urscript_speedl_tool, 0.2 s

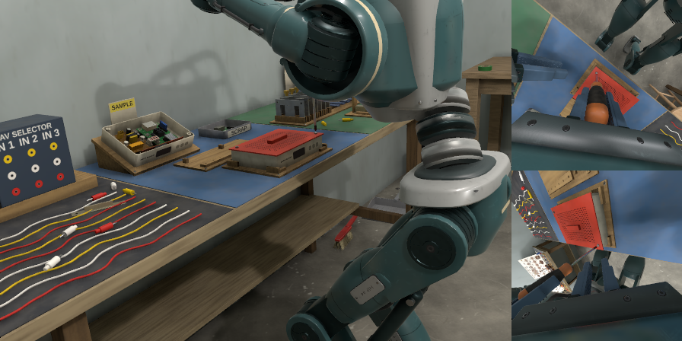R 167 227 1357, -28 74 -61, 47 66 58, 19. L 133 169 1275, 1 100 -1, -24 0 -97, 29. Base. Camera 376, -3 31 95, 100 8 0

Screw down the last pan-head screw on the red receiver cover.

speedl(in_tool([0.000, 0.000, 0.000, 0.00, 0.00, 0.00]), a=5) # right
rq_move(211) # right
speedl(in_tool([-0.002, -0.006, -0.003, -0.03, 0.00, -2.24]), a=5) # left
rq_move(255) # left
set_base([0.000, 0.000, 0.00])
